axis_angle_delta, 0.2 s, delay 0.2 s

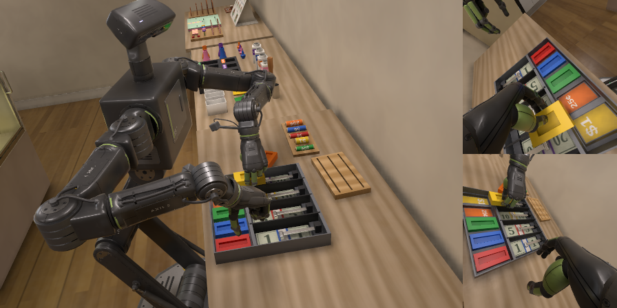R 359 -346 178, 0 0 -100, 63 78 0, 59, tips 15 10 124, 24 84 125, 7 84 126, -10 40 66, -21 39 59. L 320 -48 94, -8 25 -96, -25 93 27, 8, tips 15 -35 125, 24 -58 126, 6 -58 125, -10 -43 56, -22 -42 51. Base. Camera 504 -1071 847, -19 83 -53, 98 14 -12

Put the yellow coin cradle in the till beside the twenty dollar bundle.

right position: -1.1 0.3 0.5; rotation: -0.32 -0.95 0.03 0.7; gripper: 5.8; thumb: 0.0 0.0 0.0; index: 0.0 0.0 0.0; middle: 0.0 0.0 0.0; ring: 0.0 0.0 0.0; little: 0.0 0.0 0.0
left position: -1.0 0.3 0.4; rotation: -0.23 -0.97 -0.04 0.6; gripper: 0.1; thumb: 0.3 -2.8 -1.2; index: -0.3 1.4 -0.6; middle: -0.1 1.2 -0.6; ring: 0.0 0.0 0.0; little: 0.1 0.0 0.0
base: -8.5 2.1 0.0
